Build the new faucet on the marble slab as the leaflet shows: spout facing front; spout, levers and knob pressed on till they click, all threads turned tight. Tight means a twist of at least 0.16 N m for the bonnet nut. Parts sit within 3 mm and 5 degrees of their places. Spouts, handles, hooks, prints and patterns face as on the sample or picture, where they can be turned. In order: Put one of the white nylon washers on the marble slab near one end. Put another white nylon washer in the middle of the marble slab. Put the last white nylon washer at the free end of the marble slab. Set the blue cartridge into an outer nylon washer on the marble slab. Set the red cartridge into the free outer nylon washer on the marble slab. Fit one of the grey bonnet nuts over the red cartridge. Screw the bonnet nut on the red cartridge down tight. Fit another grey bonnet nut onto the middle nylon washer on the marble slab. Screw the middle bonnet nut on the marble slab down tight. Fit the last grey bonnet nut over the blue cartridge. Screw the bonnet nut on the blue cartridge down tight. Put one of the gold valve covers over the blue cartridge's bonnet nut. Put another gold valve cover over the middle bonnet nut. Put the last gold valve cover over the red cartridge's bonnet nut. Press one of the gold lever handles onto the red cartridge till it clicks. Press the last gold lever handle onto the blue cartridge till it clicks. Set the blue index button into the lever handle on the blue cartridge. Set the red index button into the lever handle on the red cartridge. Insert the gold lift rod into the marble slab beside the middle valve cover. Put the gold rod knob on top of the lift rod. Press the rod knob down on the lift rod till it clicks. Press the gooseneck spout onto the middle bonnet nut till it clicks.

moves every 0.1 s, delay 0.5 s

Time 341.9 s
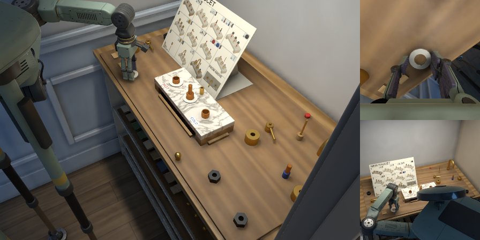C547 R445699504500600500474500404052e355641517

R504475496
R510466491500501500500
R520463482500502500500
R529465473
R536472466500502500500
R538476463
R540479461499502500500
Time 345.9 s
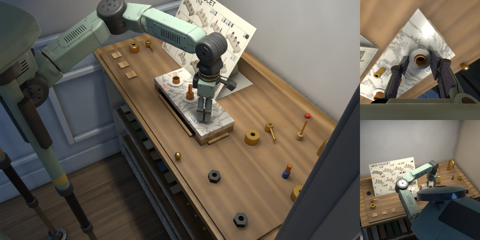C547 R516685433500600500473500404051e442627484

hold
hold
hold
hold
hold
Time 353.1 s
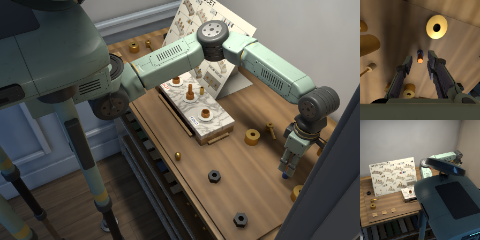C547 R575690381500600500429500430036e520630452

hold
hold
hold
hold
hold
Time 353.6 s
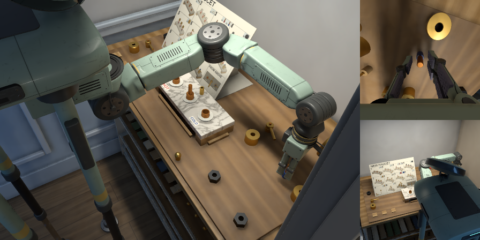C547 R575693381500600500429500430036e520632452

hold
hold
hold
hold
hold
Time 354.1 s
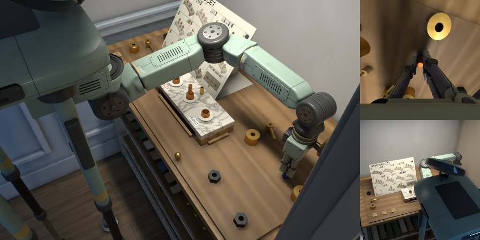C547 R575693381500600500429500430012e520632452

hold
R500494500
R499487501
R497475503
R492467507
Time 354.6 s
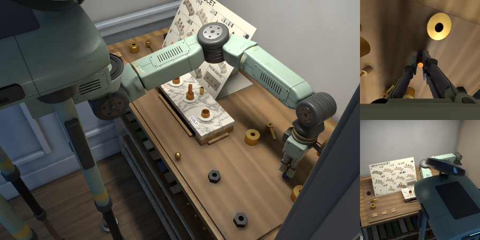C547 R575693381500600500429500430011e520632452

R481466516
R470471525
R462479533
R459486536
R457490537
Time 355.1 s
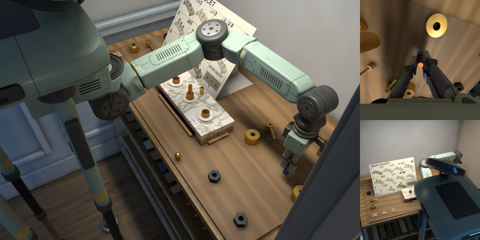C547 R575686382500600500429500430011e520630453

R456491537
R456491537
R457491537
R456490538
R456490538
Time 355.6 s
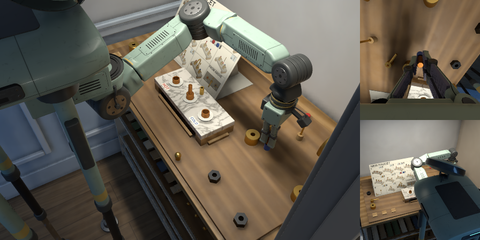C547 R560675394501600500429500430011e508621468

R456491537
R457493536
R462498533e456513523
R468503527e463515518
R479508518
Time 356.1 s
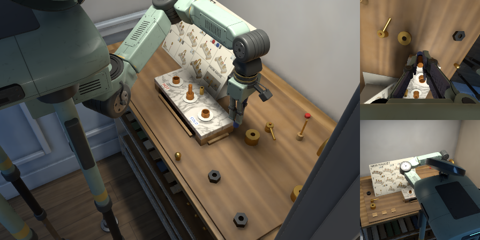C547 R536669415501600500429500430011e487619487

R490509509
R497507503
hold
R500501500
hold
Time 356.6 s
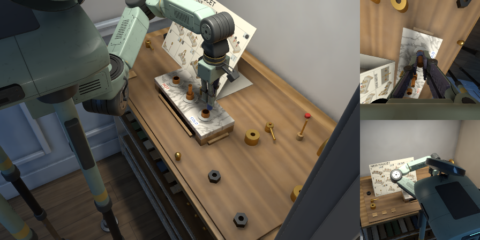C547 R517668432500600500429500430011e464624500

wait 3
R500503499
R501508499
R501512499
R500514500
R499513500
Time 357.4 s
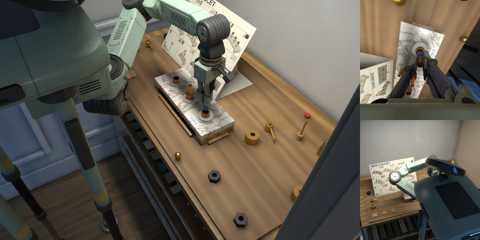C547 R516670433500600500429500430011e460626502

R500511500
R500509500
hold
hold
hold
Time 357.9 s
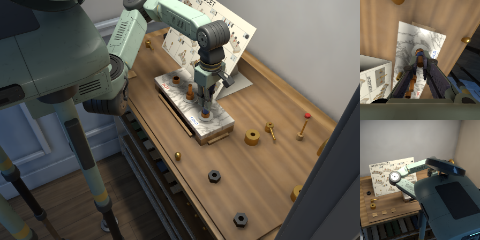C547 R516675433500600500429500430011e461628503

R500507500
R500511500
R500513500
R500513500
hold
hold
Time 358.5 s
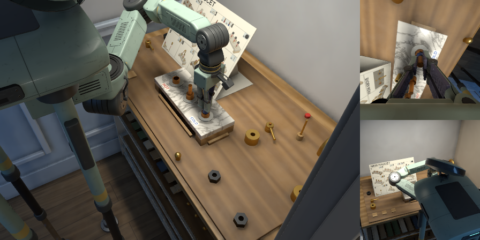C547 R516677433500600500429500430011e461629503

R500504500
R500501500500500500518
hold
hold
hold
hold
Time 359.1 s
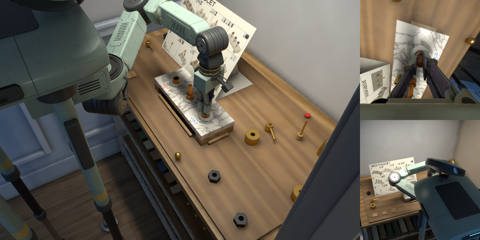C547 R516679433500600500429500430011e461630503

hold
hold
hold
R500494500
R500487500
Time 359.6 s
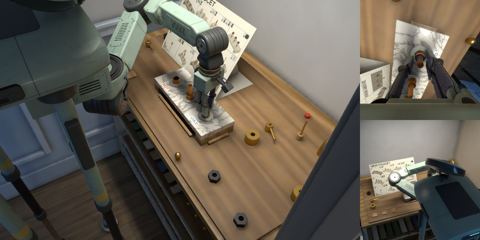C547 R516679433500600500429500430030e461630503

R500474501500498500500
R499466504500495500500
R494464515500490500500
R488469528500484500500
R482479542500480501500
R479490550500479501500
R477497555500480500500e442504501
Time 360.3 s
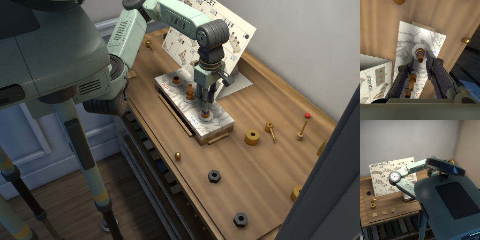C547 R516672433500600500430500428030e460627503

R477500555501480500500e439498496
R477501554501480500500e445500493
R478502553501480501500e453503492
R478503555500480501500e453495485
R478502554501481500500e458492483
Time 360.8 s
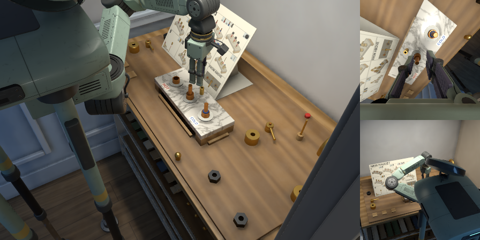C547 R509661451500600499455499411030e443624504

R478501555501480500500
R479501554501480500500
R479503556500479500500
R479502554501480500500
R480502555501479500500
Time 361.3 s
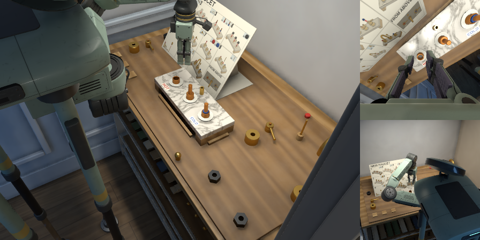C547 R498661479500600499488499401030e415624501

R480502555501479501500
R482503555501479501500
R483504555501478500500
R484504556501477500500
R485505556501476500500
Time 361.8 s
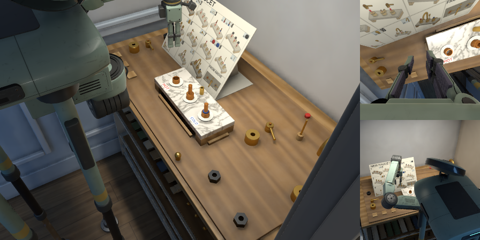C547 R487662507500600499524499403030e401626496

R488506556501475500500
R492507555501475500500
R497509554502473501500
R502511550502473501500
R507512546502473500500
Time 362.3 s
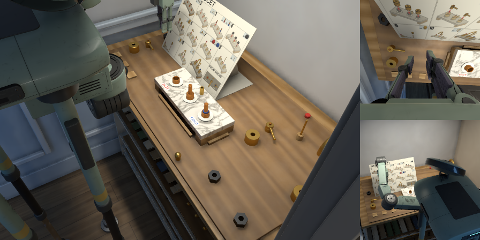C547 R477664536500600499560499420030e400626495

R511513541501473500500
R515514538501473500500
R518514533501474500500
R515511525501480500500
R511507515501486500500
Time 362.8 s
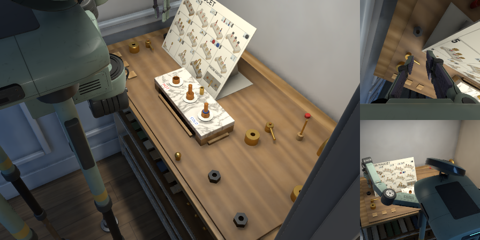C547 R474668563500600499589500455030e411627500

R507503507502493500500
hold
R502500501
R501499500500500500500
hold
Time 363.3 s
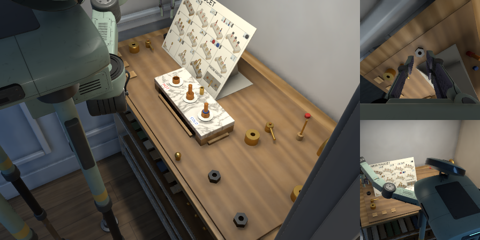C547 R480675579500600499600500495030e430631506

R501500500
hold
hold
hold
R499495499
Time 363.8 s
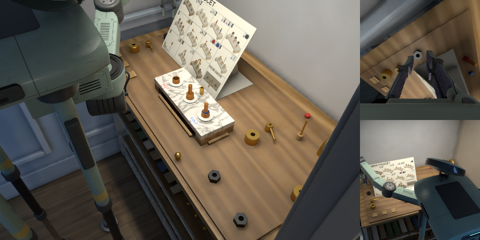C547 R482675580500600500600500500030e433632506

R499489498
R497481493
R496476485500501500500
R492476472
R491478460
R492484458
R496488464499499500500
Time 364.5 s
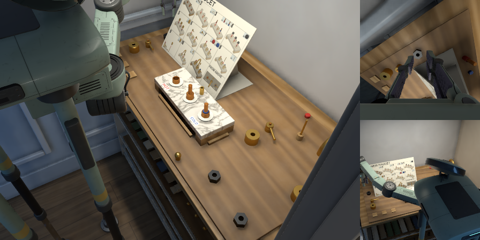C547 R481673580500600500600500500030e433631506

R499493474
R499496483
R500498492
hold
hold
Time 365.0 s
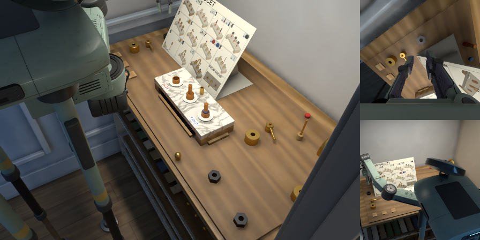C547 R478662566500600501600500499030e418624501

hold
B500501500
B500506500
B500515499
B499525499
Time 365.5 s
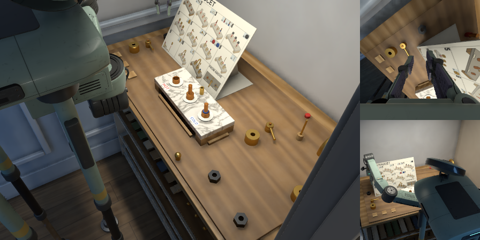C547 R477660558500600500600500500030e413622499

R499501501 B499530498
B499529498
B500524498
B500513499
hold
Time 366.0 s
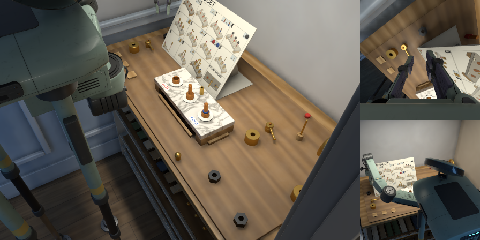C547 R476660561500600500600500499030e412622501

hold
hold
hold
hold
hold
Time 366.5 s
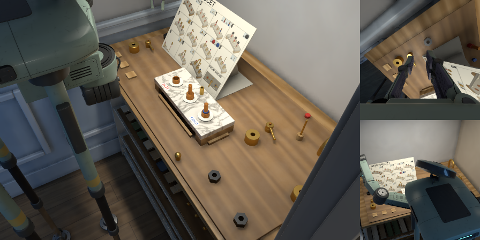C547 R470660570500600500600500499030e406622512

R500500501
R502503504500502500500
R505508509500504500506
R510515518500507500500
R515521526500509500500
R521527533500511500500
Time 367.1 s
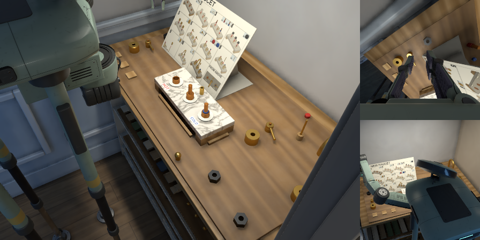C547 R471660570500600500600500499030e406622511

R526531537501511500500
R533532535501509500500
R539530529501506500500
R547525518501502500500
R552520507501498500500
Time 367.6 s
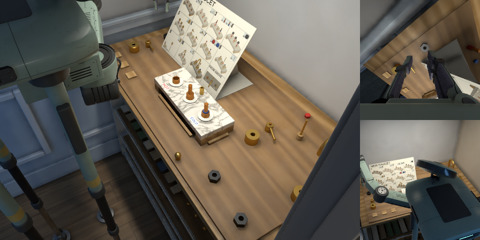C547 R475667578500600499599500488036e412625515

R556512496502495500500
R555505487502493500500
R552495478501492500500
R548488471500492500500
R541483467500491500500
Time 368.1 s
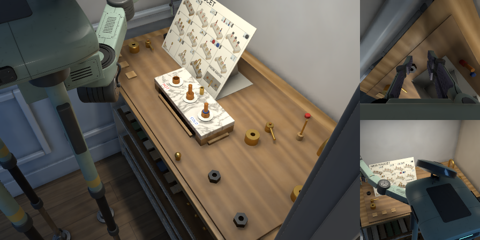C547 R495681592500600499598500478036e440635519

R533482465500491500500
R523491470500493500500
R516502476500495500500
R508512487
R504514494
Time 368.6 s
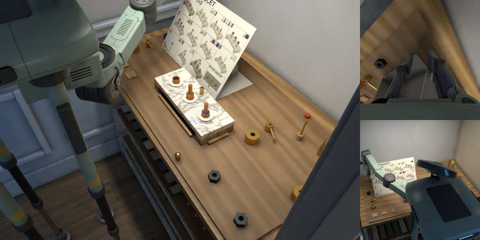C547 R521680581500600500600500490036e462636515

R500509499
hold
R500500500
R500500500
hold
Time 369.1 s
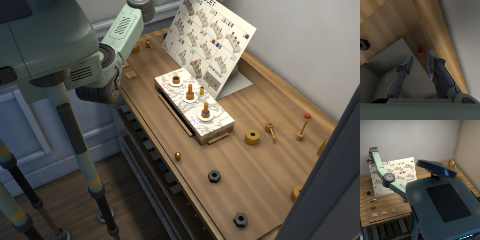C547 R530680570499600501600501500036e460633515

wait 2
Re499493498
Re500485496
Re501481494
Re502482493
Re503482492
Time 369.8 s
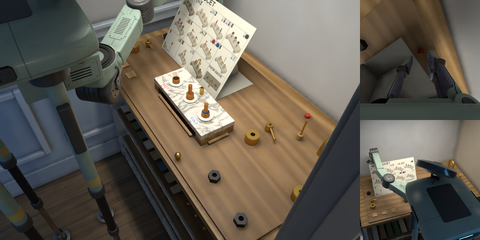C547 R530681569500600500600500500036e459635515

Re505483492
Re506484492
R500500500e506485492
Re507485491
Re509486490
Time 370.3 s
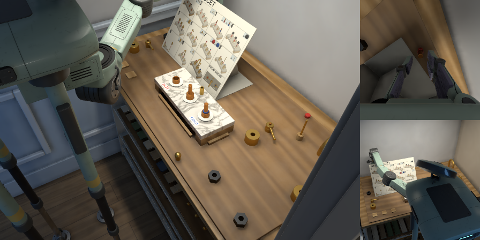C547 R530681569500600500600500500036e459628513

Re510487490
Re509489491
hold
hold
hold
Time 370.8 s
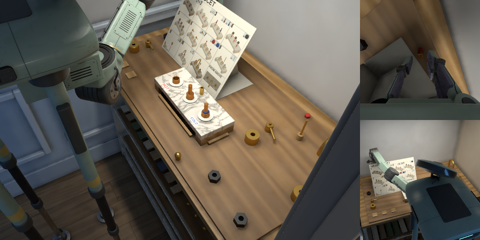C547 R530681569500600500600500500036e462620509

R501504500
R501509500
R501517500e496509506
R500521500e493511508
R500519500e494510507
R500512501e497506504
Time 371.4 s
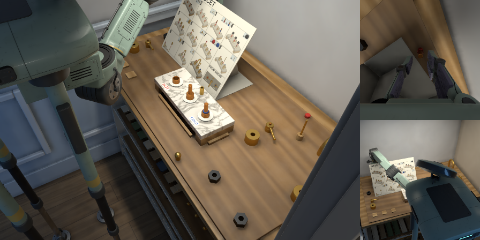C547 R530681569500600500600500500036e466616506

R500506500e498504503
hold
hold
R500500500500500500464
hold
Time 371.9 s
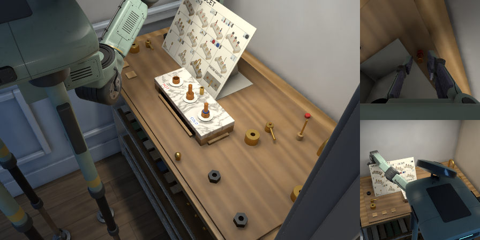C547 R530688569499600500600501500036e464620509

hold
hold
hold
hold
hold
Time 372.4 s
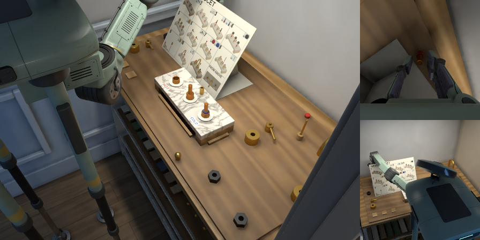C547 R530691569500600500600500499035e463621509

hold
hold
hold
hold
hold
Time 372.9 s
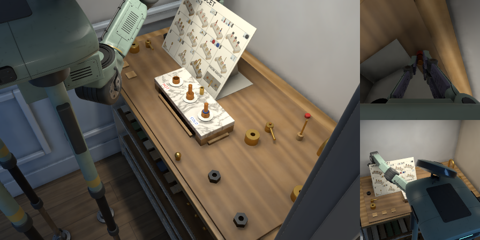C547 R530691569500600500600500499012e463621509

R500494500
R500487501
R498477504500498499500e497501501
R494473509500496499500e496506504
R484478520500495500500e497514507
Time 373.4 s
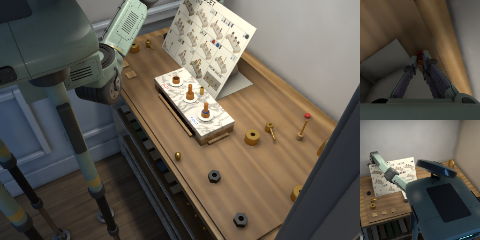C547 R530691569500600500600500499012e463621509

R475489530500495500500
R466503536500495500500
R460510537500495500500
R454512532500496501500
R450510523500497501500
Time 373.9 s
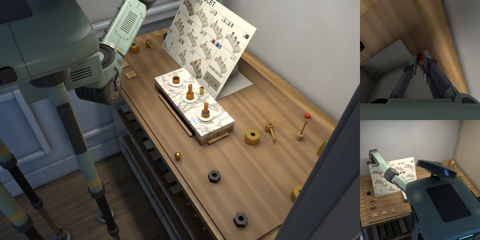C547 R530684570500600500600500501012e462621510

R447505511501497500500
R444499499e432477506
R448492483500499500500e426478500
R456486471e428485495
R463481462e433488491
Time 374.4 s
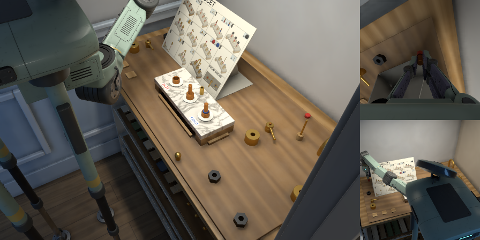C547 R512683588500600499599500511012e461630514

R469478457e438495488
R478478453e448503489
R484480449498501500500e455508490
R491482447498502500500e464502488
R497484446e472501489
